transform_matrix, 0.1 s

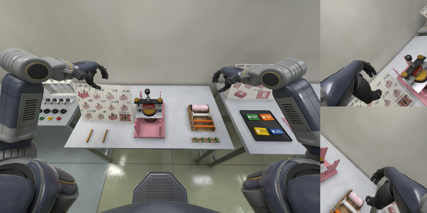R 513 -285 1160, 24 5 -97, 95 18 25, 44, tips 15 17 125, 24 76 125, 6 77 125, -10 40 66, -21 39 60. L 502 271 1191, 25 -7 -97, -93 26 -26, 44, tips 15 -17 124, 24 -76 125, 6 -76 125, -10 -40 66, -21 -40 59. Base. Head 0 52. Camera 108 0 1510, 61 0 -79, 0 -100 0
right matrix: -0.187 0.953 0.240 0.513 0.982 0.180 0.052 -0.285 0.006 0.246 -0.969 1.160; gripper: 0.044; thumb: 0.015 0.017 0.125; index: 0.024 0.076 0.125; middle: 0.006 0.077 0.125; ring: -0.010 0.040 0.066; little: -0.021 0.039 0.060
left matrix: -0.264 -0.932 0.247 0.502 -0.964 0.255 -0.068 0.271 0.000 -0.256 -0.967 1.191; gripper: 0.044; thumb: 0.015 -0.017 0.124; index: 0.024 -0.076 0.125; middle: 0.006 -0.076 0.125; ring: -0.010 -0.040 0.066; little: -0.021 -0.040 0.059
base: 0.000 0.000 0.000
head: 0.000 0.908

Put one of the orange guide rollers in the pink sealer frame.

right matrix: -0.089 0.970 0.225 0.529 0.996 0.086 0.020 -0.306 0.000 0.226 -0.974 1.116; gripper: 0.045
left matrix: -0.264 -0.932 0.246 0.502 -0.964 0.255 -0.068 0.271 0.000 -0.256 -0.967 1.191; index: 0.023 -0.076 0.125; little: -0.021 -0.040 0.060
head: -0.003 0.906
